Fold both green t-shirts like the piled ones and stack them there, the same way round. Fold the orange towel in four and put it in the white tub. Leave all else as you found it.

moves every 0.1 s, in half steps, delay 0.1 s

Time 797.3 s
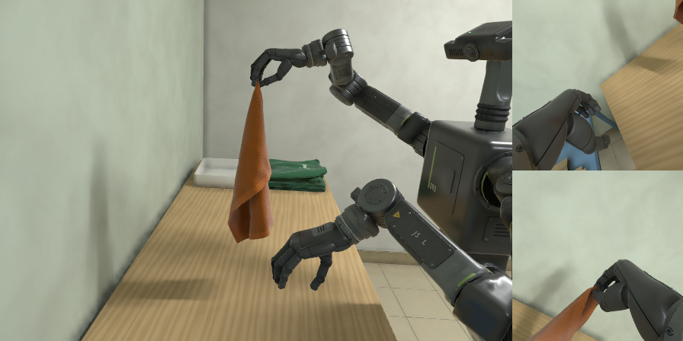C516 R503517509444583502417444504000t515548621i516560625m504557624r488553622l472556609e578521576 L525602415483598501598517494050t515486624i521421625m504420625r487420622l472418610e589576343

hold
hold
hold
hold
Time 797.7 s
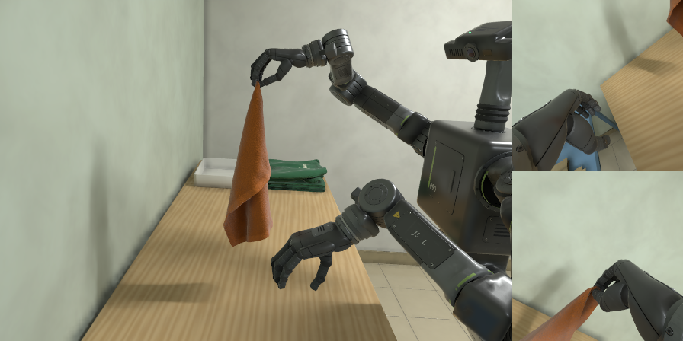C516 R503517509444583502417444504000t515548621i516560625m504557624r488553622l472556609e578521576 L525602415483598501598517494050t515486624i521421625m504420625r487420622l472418610e589576343

hold
hold
hold
hold
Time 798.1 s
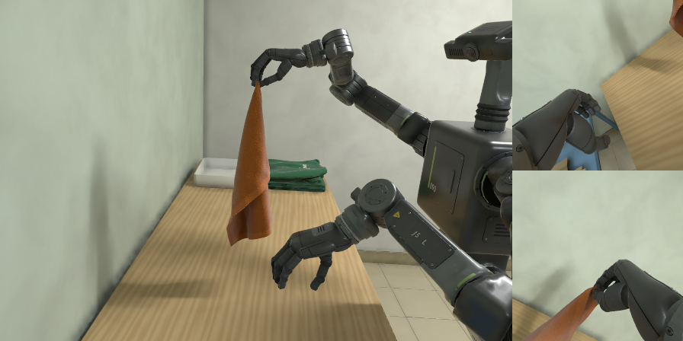C516 R503517509444583502417444504000t515548621i516560625m504557624r488553622l472556609e578521576 L525602415483598501598517494050t515486624i521421625m504420625r487420622l472418610e589576343

hold
hold
hold
hold
